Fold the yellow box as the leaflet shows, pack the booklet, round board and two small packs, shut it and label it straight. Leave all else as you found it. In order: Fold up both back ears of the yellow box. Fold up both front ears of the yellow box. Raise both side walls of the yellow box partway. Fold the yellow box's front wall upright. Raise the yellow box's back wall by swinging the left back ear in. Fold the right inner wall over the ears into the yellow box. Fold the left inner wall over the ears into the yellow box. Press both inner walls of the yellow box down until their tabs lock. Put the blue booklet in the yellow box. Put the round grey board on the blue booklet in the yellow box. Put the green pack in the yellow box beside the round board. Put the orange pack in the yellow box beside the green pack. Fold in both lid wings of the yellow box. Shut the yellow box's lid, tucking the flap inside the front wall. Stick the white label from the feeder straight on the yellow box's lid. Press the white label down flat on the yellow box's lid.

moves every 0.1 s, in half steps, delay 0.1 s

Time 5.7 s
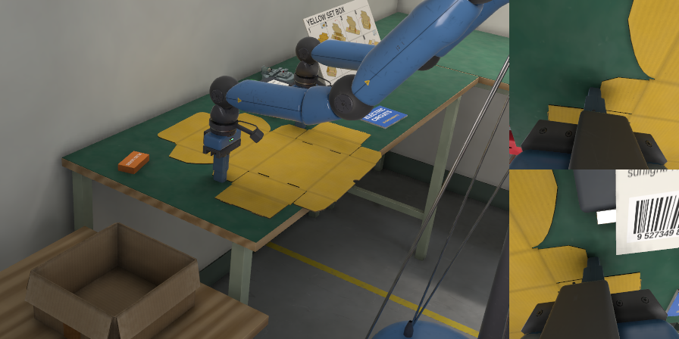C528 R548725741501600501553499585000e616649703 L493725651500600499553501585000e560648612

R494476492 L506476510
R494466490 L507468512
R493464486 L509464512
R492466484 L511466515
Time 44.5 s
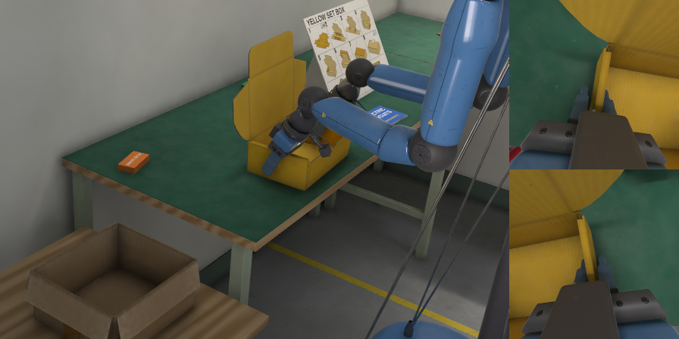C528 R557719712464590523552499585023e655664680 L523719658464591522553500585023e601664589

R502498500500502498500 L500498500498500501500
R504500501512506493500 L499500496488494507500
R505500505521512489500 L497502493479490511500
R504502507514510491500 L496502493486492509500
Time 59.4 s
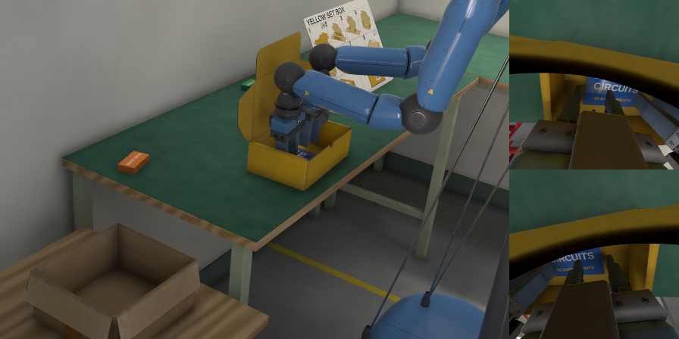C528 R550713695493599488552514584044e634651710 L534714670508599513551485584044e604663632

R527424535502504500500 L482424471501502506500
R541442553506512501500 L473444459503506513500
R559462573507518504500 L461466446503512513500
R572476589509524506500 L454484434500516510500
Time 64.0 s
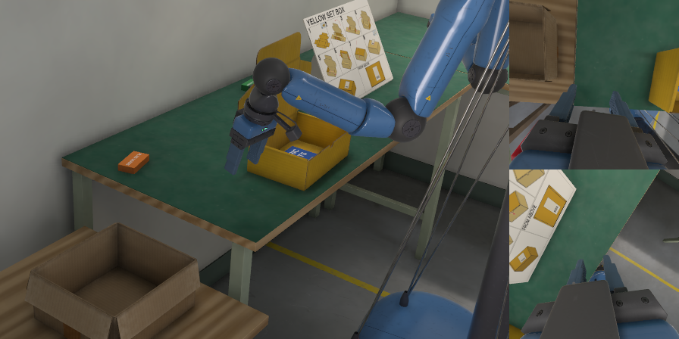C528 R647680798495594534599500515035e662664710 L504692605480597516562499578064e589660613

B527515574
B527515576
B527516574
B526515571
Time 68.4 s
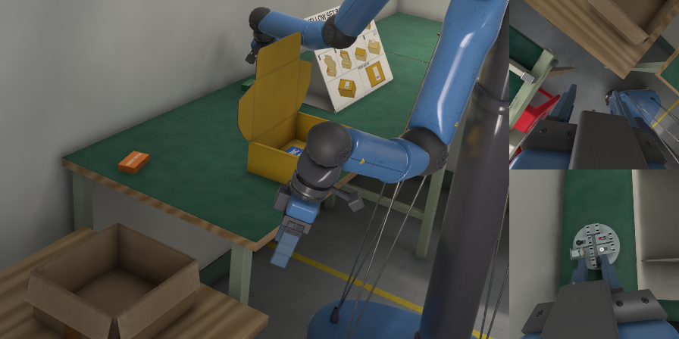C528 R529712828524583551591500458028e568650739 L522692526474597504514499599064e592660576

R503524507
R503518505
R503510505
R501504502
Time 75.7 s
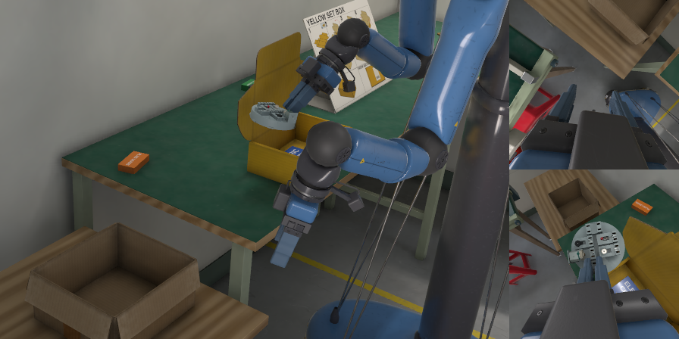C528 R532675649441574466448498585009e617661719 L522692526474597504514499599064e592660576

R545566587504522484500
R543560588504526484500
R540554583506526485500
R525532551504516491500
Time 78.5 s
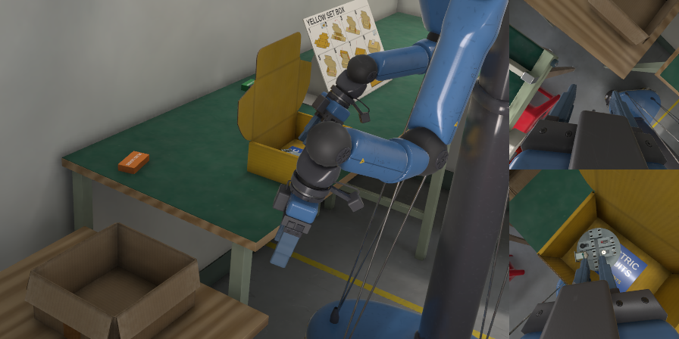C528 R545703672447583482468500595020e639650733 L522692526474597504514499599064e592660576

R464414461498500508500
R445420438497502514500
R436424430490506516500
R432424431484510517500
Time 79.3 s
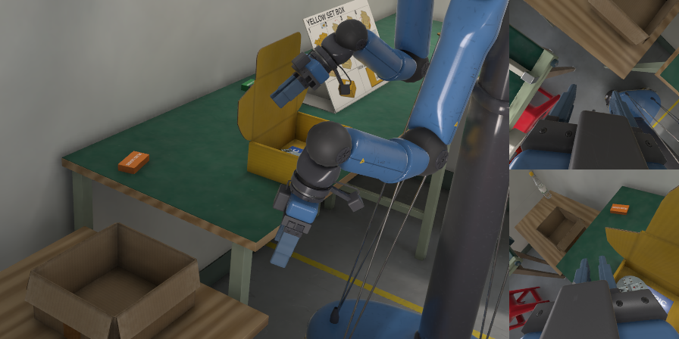C528 R520667648428565477481514597020e614662716 L522692526474597504514499599064e592660576

R409422466467524517500
R405422484466528515500
R406424509469530509500
R408430532477530503500
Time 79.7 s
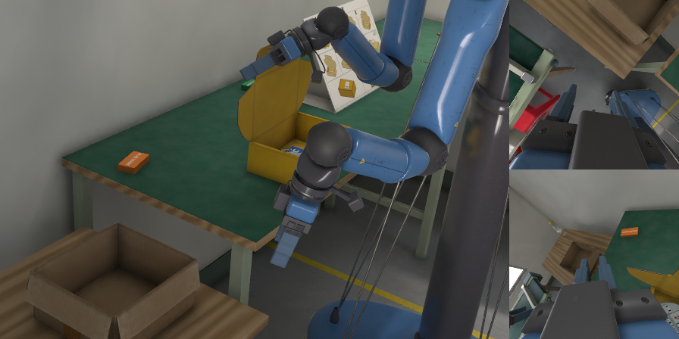C528 R499650643417550478498537593020e600664702 L522692526474597504514499599064e592660576

R419444563485530494500
R435462592491528486500
R460480610499524479500
R482494619502522474500
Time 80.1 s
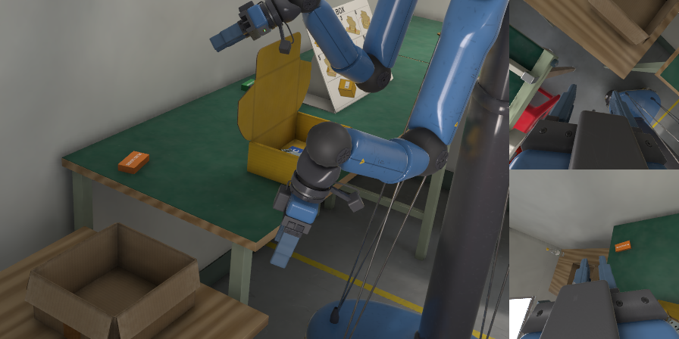C528 R483639659417554491520545587020e584662693 L522692526474597504514499599064e592660576

R500504623502520474500
R514512623502518476500
R523518620501518478500
R528520619498520481500
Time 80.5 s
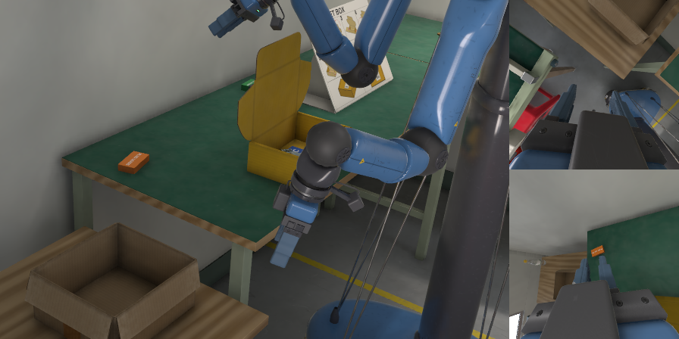C528 R484641686428569503541539582020e576661696 L522692526474597504514499599064e592660576

R529522620497522485500
R532522618494526488500
R534526617492528490500
R532528616492530492537
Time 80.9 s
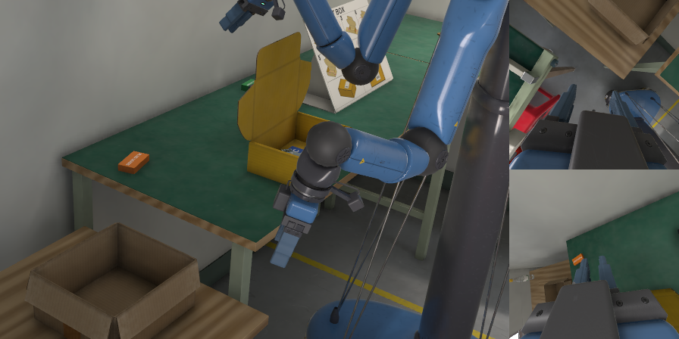C528 R491646712437577512559537572020e578662702 L522692526474597504514499599064e592660576

R533532614490534491500
R533536613487538493500
R529542612485540492500
R528548609483542492500
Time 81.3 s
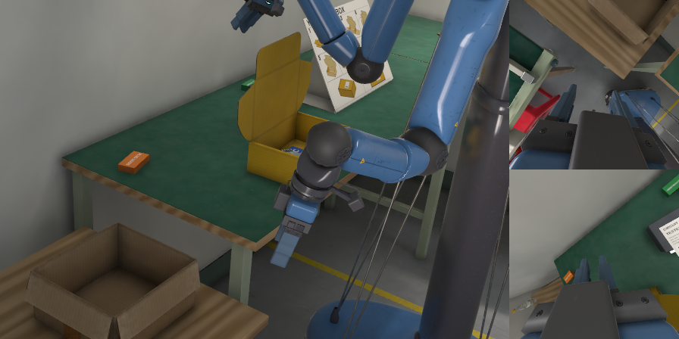C528 R498653738446582519577539550024e582662708 L522692526474597504514499599064e592660576

R524556606479544491500
R521562603478546489500
R518566601475546486500
R514572598473546483500
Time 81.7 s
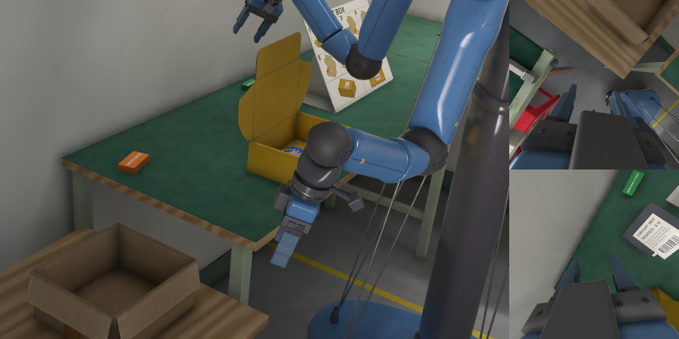C528 R504666761460589521592538514057e582662714 L522692526474597504514499599064e592660576

R510576597474548481500
R511576595474548480500
R511578593478546478500
R512580591483544476500
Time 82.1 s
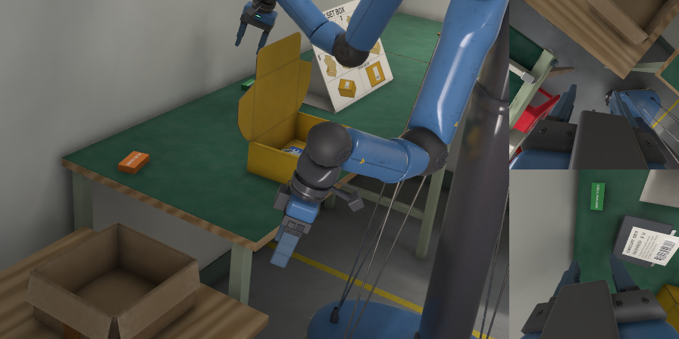C528 R507683783480597512594523474057e575658725 L522692526474597504514499599064e592660576

R512582589494538474500
R512582587504528474500
R513584585517512473500
R512578579525498473500
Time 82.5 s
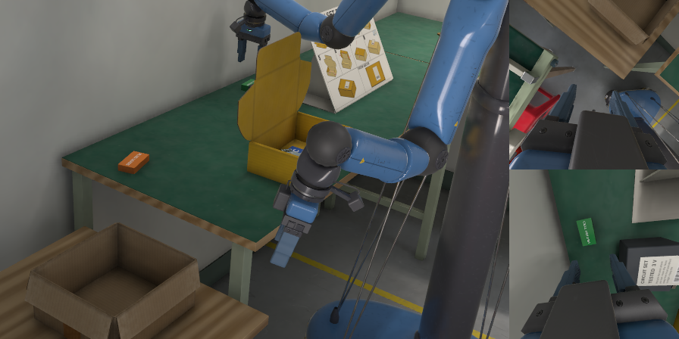C528 R510702803502599511586504450057e566650738 L522692526474597504514499599064e592660576

R508548547520494484500
R501514513509496496500
R499500498
hold
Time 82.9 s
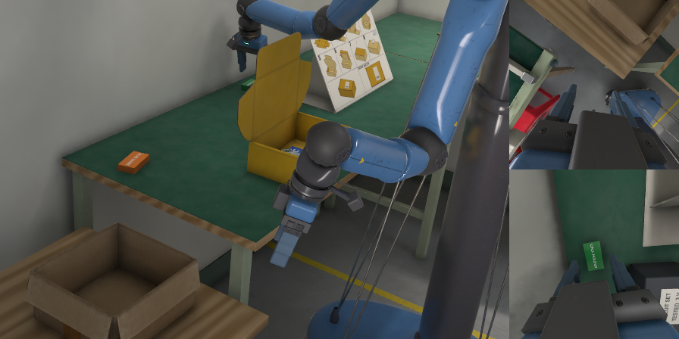C528 R512710811512597521588500452057e561645742 L522692526474597504514499599064e592660576

R498500500
hold
R498516501
R499542504500502500500
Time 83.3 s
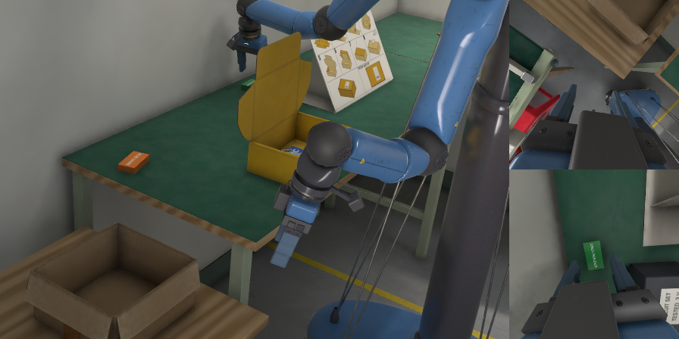C528 R512711811511597522588500452057e561645742 L522692526474597504514499599064e592660576

R501554504
R501548504
R501532504500500500497
R501516502
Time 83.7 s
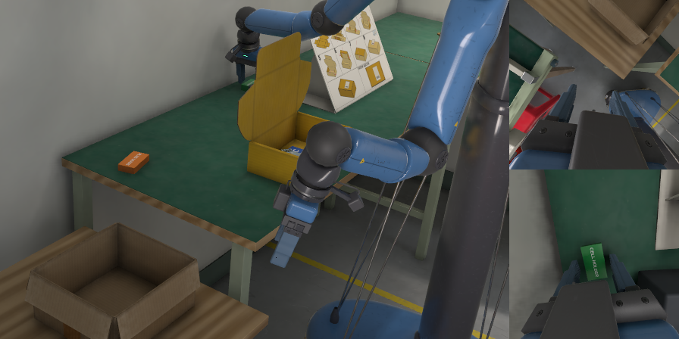C528 R512721812512597521587500451057e559643744 L522692526474597504514499599064e592660576

hold
R500500500500500500497
hold
R500500500500500500497
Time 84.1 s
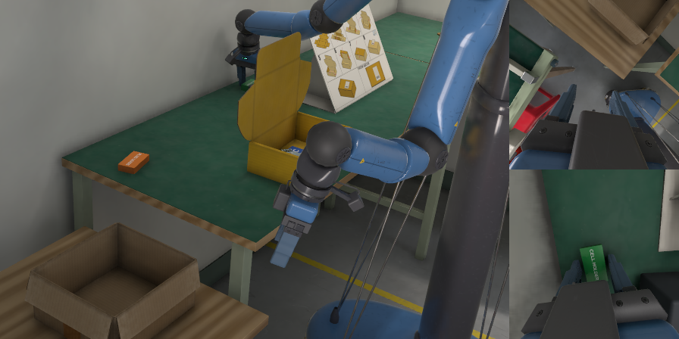C528 R512723812512597521587500451051e558642745 L522692526474597504514499599064e592660576

hold
R500498500500500500497
hold
R500500498500500500497
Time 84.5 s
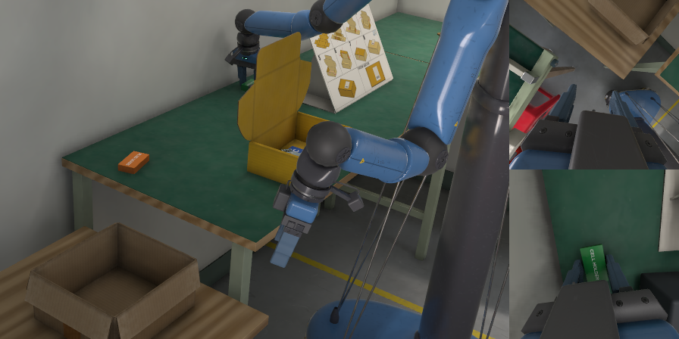C528 R512723812512597521587500451045e558641745 L522692526474597504514499599064e592660576

hold
R500500500500500500497
hold
R502498500500500500497
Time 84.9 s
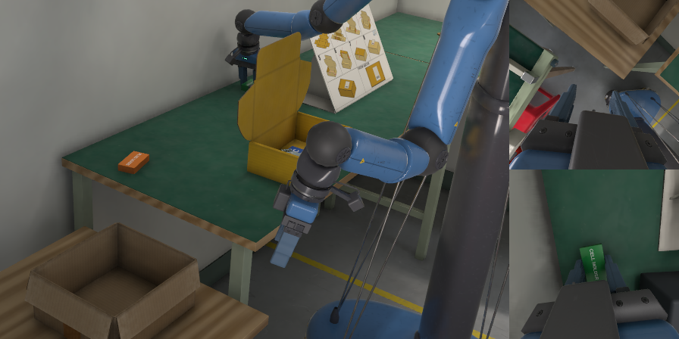C528 R512723812512597521587500451039e558642745 L522692526474597504514499599064e592660576

hold
R500500500500500500497
hold
hold
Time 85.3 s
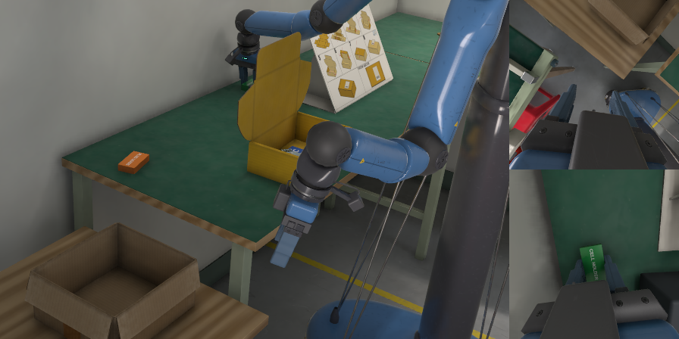C528 R512723812512597521587500451037e558642745 L522692526474597504514499599064e592660576

R500486500
R500468500
R503448497
R503426495
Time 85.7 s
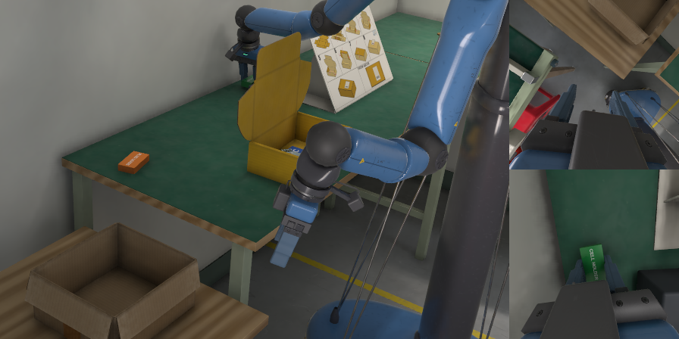C528 R512718812512597521587500451037e559643744 L522692526474597504514499599064e592660576

R509424479500484500500
R518432457500462500500
R526438442500450500500
R537444431500438498500
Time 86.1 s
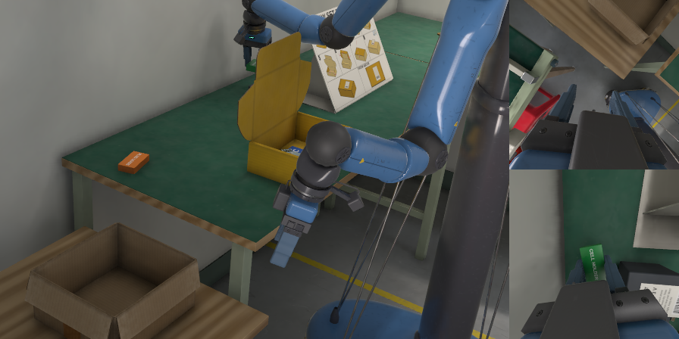C528 R515702806507597523595500469037e565650737 L522692526474597504514499599064e592660576

R550452417503428497500
R561458407503424497500
R570462403503424495500
R579466408503430497500
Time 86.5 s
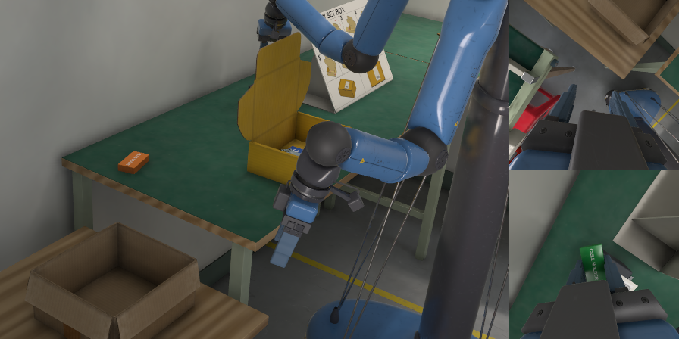C528 R526691787495596526598499522037e581660721 L522692526474597504514499599064e592660576

R585468411502438500500
R588470414501446504500
R587470420499454504500
R555480449500472502500
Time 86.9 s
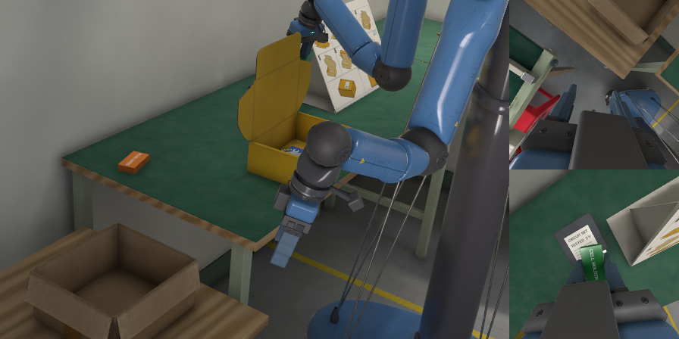C528 R544684767482596523578499562037e600664703 L522692526474597504514499599064e592660576

R519494482
hold
hold
R500502502
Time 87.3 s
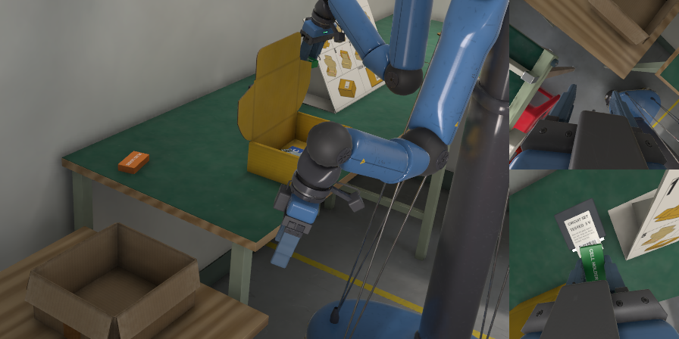C528 R549682763480596522573500569037e606664696 L522692526474597504514499599064e592660576

hold
R504500499
hold
hold
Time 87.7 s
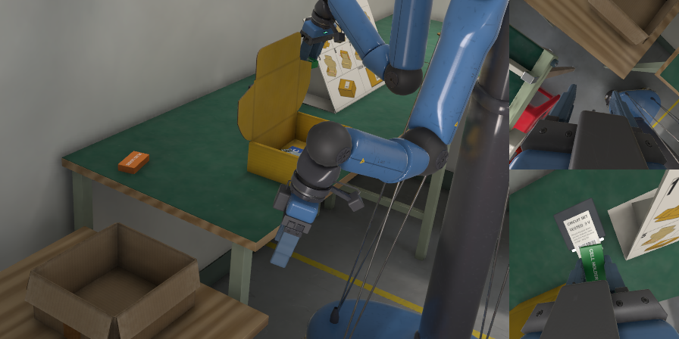C528 R549682763480596521573500569037e606664696 L522692526474597504514499599064e592660576

hold
hold
B500501496
B499502488
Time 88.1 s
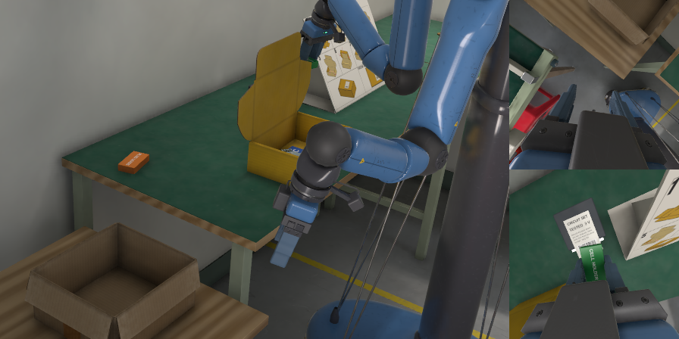C528 R549682763480596521573500568037e606664696 L522692526474597504514499599064e592660576

B499504478
B500506469
B501508461
R500500500 B500510453
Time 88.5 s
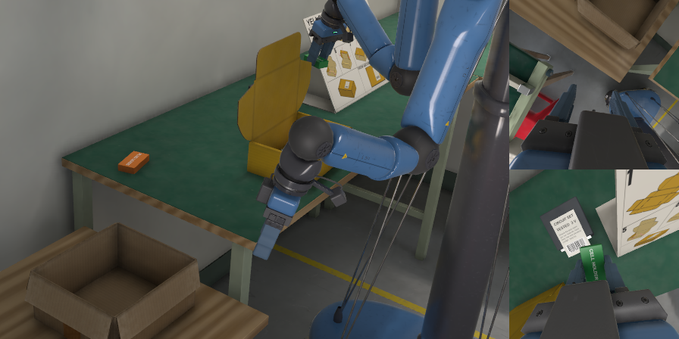C528 R559682766482596523578500563037e609664695 L514692533475597506521499598064e588660577

B500511446
B500512439
B500514434
B500515429
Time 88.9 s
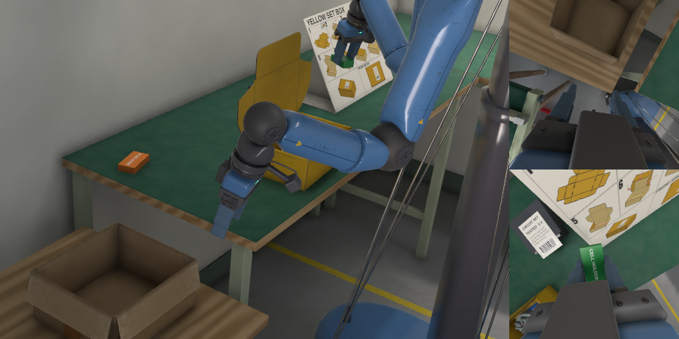C528 R580682771486596526588500548037e617664693 L495692549476597511538499592064e576660579

B501515425
B501515423
B501516422
B500516421
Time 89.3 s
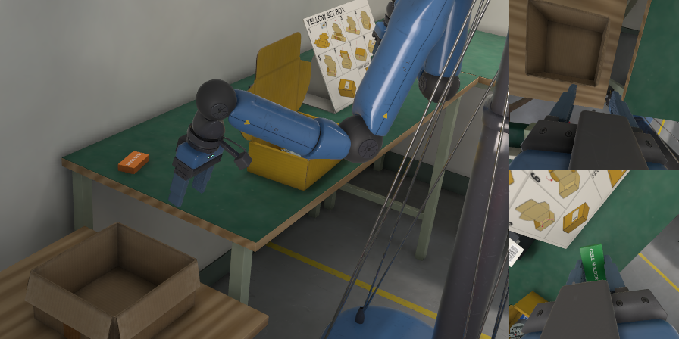C528 R610682772492596528597500526037e627664687 L475692575479597516559499581064e562660586

B500516422
B501515424
B501515427
B500514431
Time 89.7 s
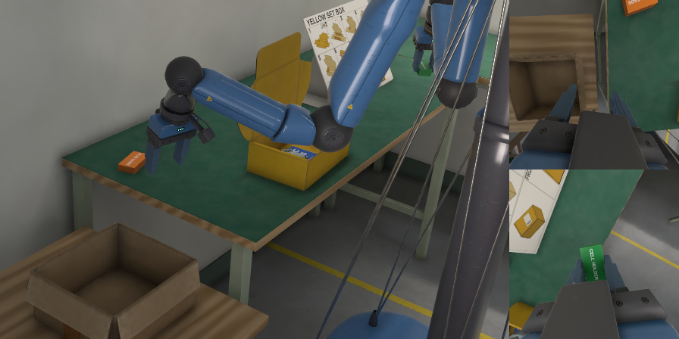C528 R640682765499596529600500502037e636664679 L461692607484597520576499565064e548660596

B500513437
B500511443
B500510449
B500509456
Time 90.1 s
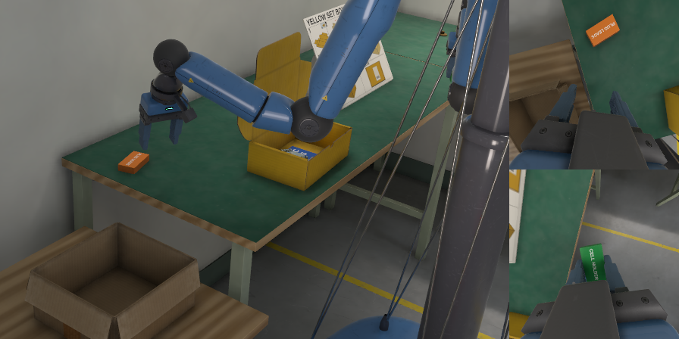C528 R661682755505596529599500483037e641664670 L456692634488597523587499549064e539660607

B500507465
B500505473
B500504482
B500502492
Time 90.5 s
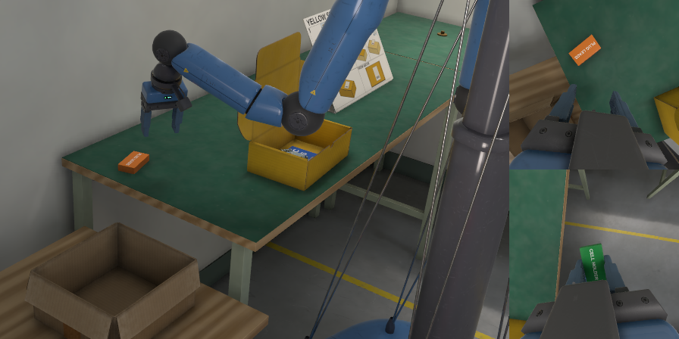C528 R672682748508596528596500473037e644664665 L455692648490597524592499540064e535660614

hold
hold
hold
hold
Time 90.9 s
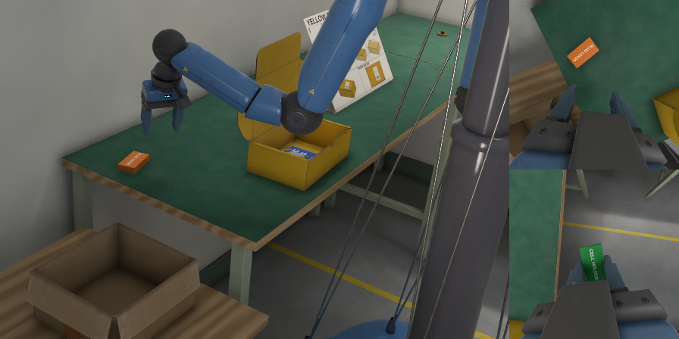C528 R673682747508596528596500473037e644664665 L455692649490597524592499539064e534660615

hold
R449512509496468499500
R396524515492434498500
R377526506492424498500
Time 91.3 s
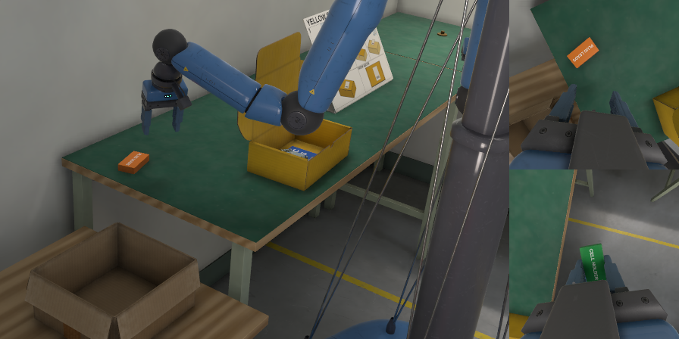C528 R665684749504596527599499489037e644664664 L456692649490597524592499539064e534660615

R376524494494424501500
R377522483496424501500
R376520475495422503500
R380518470495422503500
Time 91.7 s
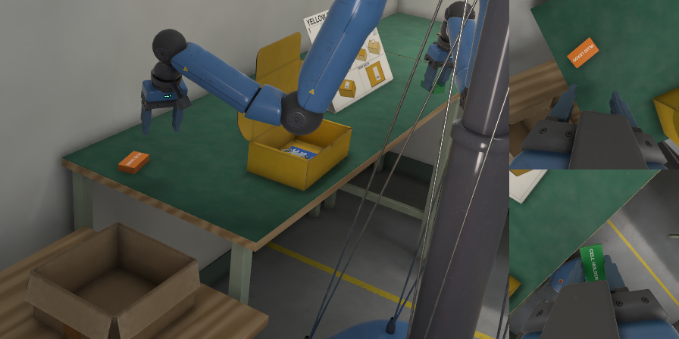C528 R638690747491597521589499546037e647664662 L455692649490597524592499539064e534660615

R379518465497422503500
R380516462497422503500
R381514456497422505500
R384512452499424506500
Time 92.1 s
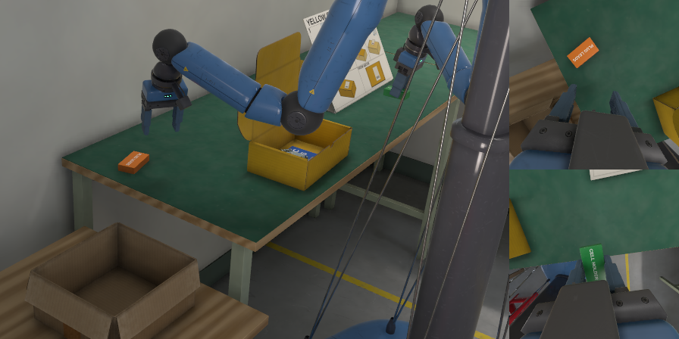C528 R611694740480598509548502588037e650664664 L455692649490597524592499539064e534660615

R385510446499426506500
R387506441500424508500
R389502437502424509500 L498502501500502500500
R393498432503426507500 L485514511500516500500
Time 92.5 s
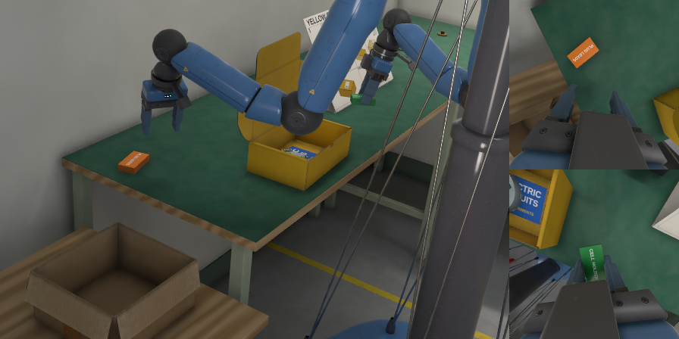C528 R586696728475597495492503600037e648664670 L455692649490597524592499539064e534660615

R396498426504428507500 L473526520498532500500
R399498421507428506500 L467532525496538501500
R402498420505430503500 L465534525498538501500
R402500418502434500500 L466532523498538500500
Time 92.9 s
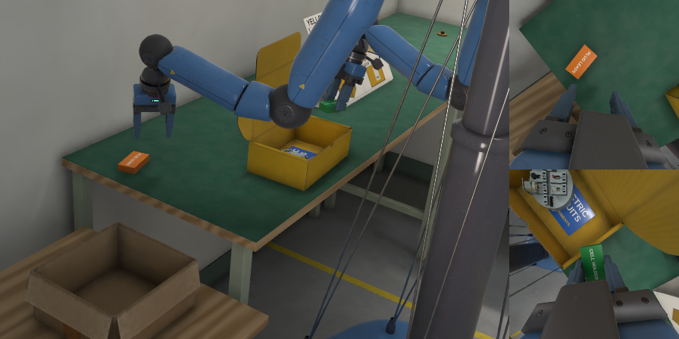C528 R563696711477596486441498581037e641664676 L450698654496597524599500516064e528658617

R408508421501442496500 L468532523498538500500
R437536446499462494500 L467532525498536501500
R468566472499482498500 L467532525498536501500
R490584489498492500500 L467530525498538501500
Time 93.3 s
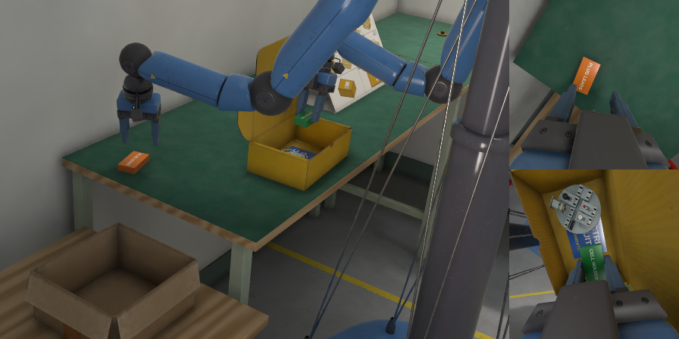C528 R547702698487597480416500554037e627662681 L442706659503597522599500487064e518653621

R498588500 L472526522498536501500
R501570502 L484516515498520501500
R502544500501502502509 L495504505500506502500
R500520498
